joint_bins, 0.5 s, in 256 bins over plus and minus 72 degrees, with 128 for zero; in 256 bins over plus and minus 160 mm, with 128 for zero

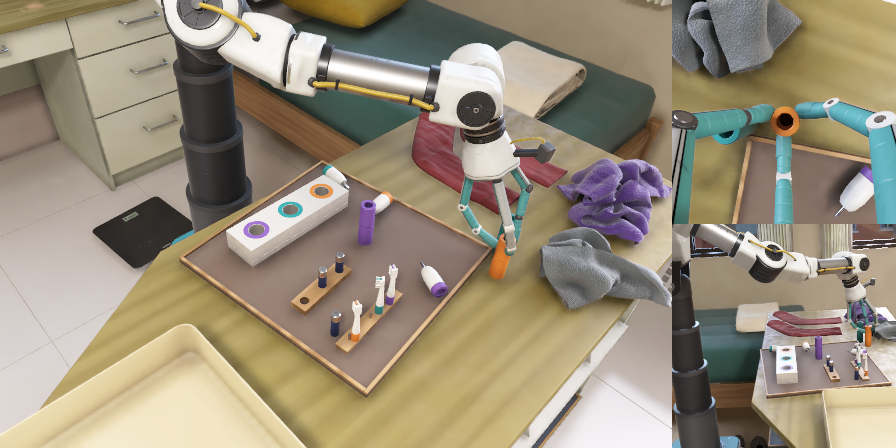R joints 53 0 -54 46 -145 64 -41, 698 114 76, 34 16 -93, -17 -96 -23, 22, tips 0 -16 199, 16 9 199, -16 9 199. Torso joints 534. Camera 961 -552 690, -52 53 -67, 69 73 4

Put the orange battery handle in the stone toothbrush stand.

128 134 127 143 130 138 133 9 128 131 127 124 125 126 132 126 126 128
